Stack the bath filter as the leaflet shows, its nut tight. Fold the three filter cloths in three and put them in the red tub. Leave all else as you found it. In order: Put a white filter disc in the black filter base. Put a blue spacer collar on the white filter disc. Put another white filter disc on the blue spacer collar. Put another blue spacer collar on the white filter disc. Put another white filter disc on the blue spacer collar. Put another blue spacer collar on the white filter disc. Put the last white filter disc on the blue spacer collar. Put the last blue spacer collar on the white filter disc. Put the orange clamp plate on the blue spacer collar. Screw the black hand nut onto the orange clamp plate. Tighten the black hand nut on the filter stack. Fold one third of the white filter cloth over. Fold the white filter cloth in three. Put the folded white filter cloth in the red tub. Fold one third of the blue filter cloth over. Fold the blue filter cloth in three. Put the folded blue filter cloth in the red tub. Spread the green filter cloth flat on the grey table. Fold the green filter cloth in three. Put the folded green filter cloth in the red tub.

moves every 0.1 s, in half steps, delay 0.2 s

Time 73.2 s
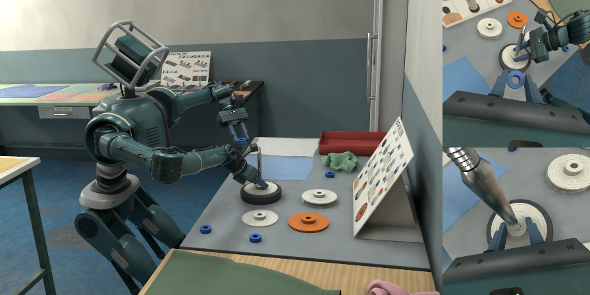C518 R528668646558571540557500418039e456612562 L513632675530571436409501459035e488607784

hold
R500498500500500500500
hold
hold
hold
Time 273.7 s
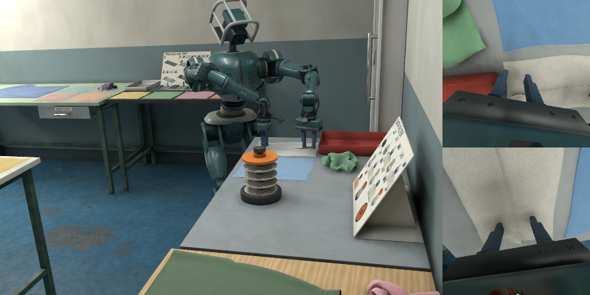C518 R540677780499600499474499403056e476583791 L589667750500600500414500551034e601600823

R467498499 L495504488500472500500
R470494498 L497502492500480500500
R473490496 L498502495500486500500
R478482491500502500500
R481476489500504500493 L501500498
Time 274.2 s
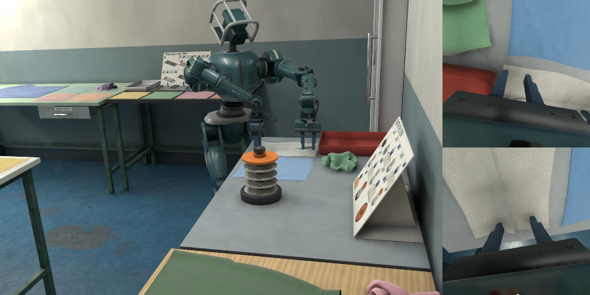C518 R532676780499600500474499403056e469580790 L588668747500600500404500528034e597602821

R486476487500512500500e485480504
R490484488500518500500 Le502492501
R494492490500526500493
R496496489500530500500
R498498490500532500493
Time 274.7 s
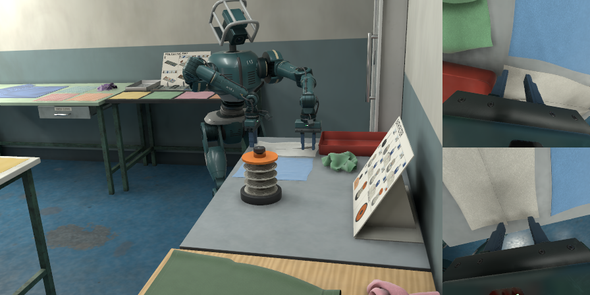C518 R528671777499600499465499406044e465577790 L588668747500600500404500527034e596601821

R500500491500534500500
R500500491500534500500e493512496
R499498493500534500500e491514496
R497498492500532500500
R500498491500532500500
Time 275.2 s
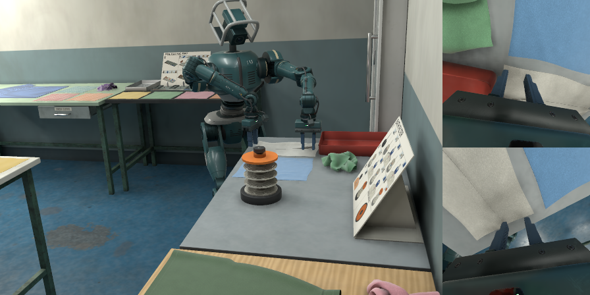C518 R527671775499600500439499421035e464578790 L588668747500600500404500527034e596602821

R498500490500534500500
R497500492500534500500
R499500493500532500500e505492503
R500500491500532500500
R500498491500532500500e498504499
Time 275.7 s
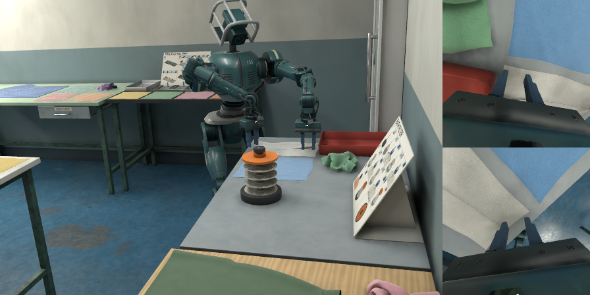C518 R527670773499600500418499443035e464578790 L588668747500600500404500527034e596601820

R498498490500534500500e491514496
R498498490500534500500e493510496
R498500490500534500500
R499500493500532500500
R497500492500532500500
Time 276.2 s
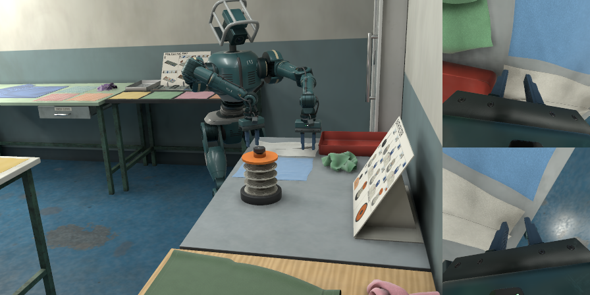C518 R527670770499600500405499470035e464579790 L588668747500600500404500527034e596601820

R498498490500534500500
R498498490500534500500
R500498491499532502500
R499500493499532502500
R499500493500532500500
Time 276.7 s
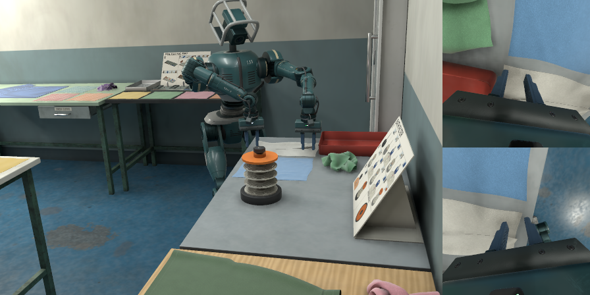C518 R526670768499600500400499500035e464579790 L588668747500600500404500527034e596601820

R499500493500528500500e495510497
R498500495500516500500
R499500497500506500500
hold
hold
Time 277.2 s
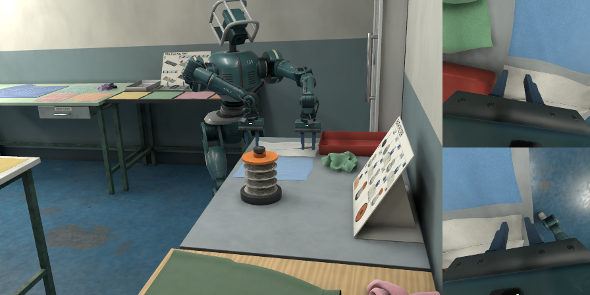C518 R526670766499600500402499522035e464580789 L588668747500600500404500527034e596601820

R500500500500504500500
R500500500500508500500
hold
hold
R501504498 L503504499
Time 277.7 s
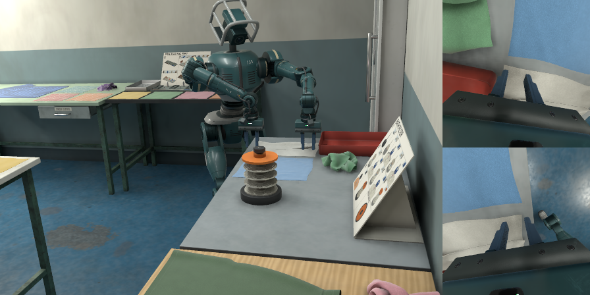C518 R526670766499600500403499525035e464580789 L588668747500600500404500527034e596601820

R501510498 L504510497
R502520496 L506520496
R504526497 L509526495
R504528497 L511528496
R504526497 L508526497
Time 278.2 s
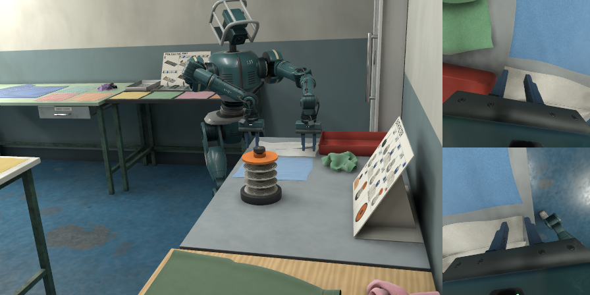C518 R526672766499600500403499526035e465583789 L589670746500600500404500527034e594604820

R503522499 L505520498
R503514499 L503516499498500499500
R500510500 L503510499
R500506500500502500497
hold
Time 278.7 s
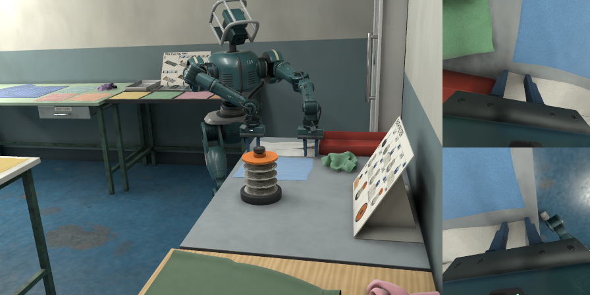C518 R527678765499600500403499525035e466586788 L590675746500600499404501527034e592607820

R498506499500500500500
hold
hold
hold
R498506499500500500503
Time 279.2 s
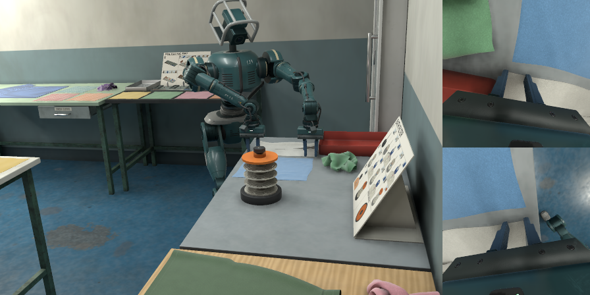C518 R527678765500600499403500526032e466586788 L590675746500600499404501527034e592607820

hold
hold
R500506500502500501497
hold
hold
R500506500499500502497 L500510500500500500494
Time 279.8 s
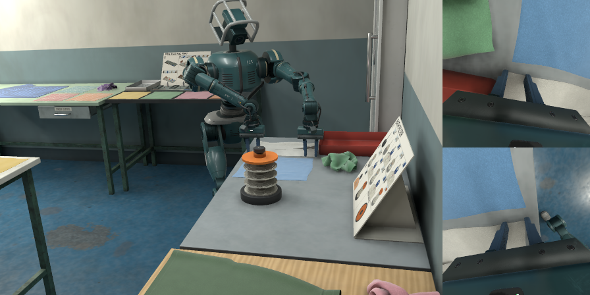C518 R527678765500600500403500526032e466586788 L590675746500600499404501527034e592607820

R503506499499500502493 L497510501
R504506497 L495510502500500500493
R504506497502500501494 L497510501500498500493
R505506498 L495510502
R504506500500500500496 L496510503502500501493
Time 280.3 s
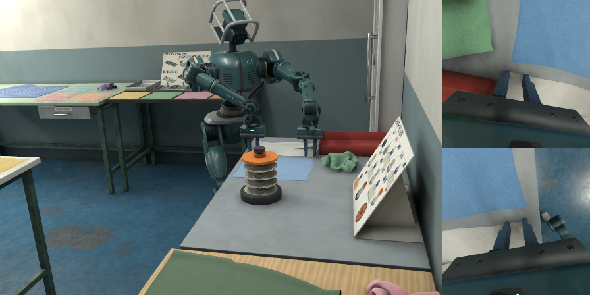C518 R528678765499600499403500526021e467587788 L590675746500600499404501527023e593607820

R504506500 L495510502
R503506499502500501495 L497510501500500500495
R505506498 L495510502
R503506499499500502497 L496510503500500500497
R504506500 L495510502
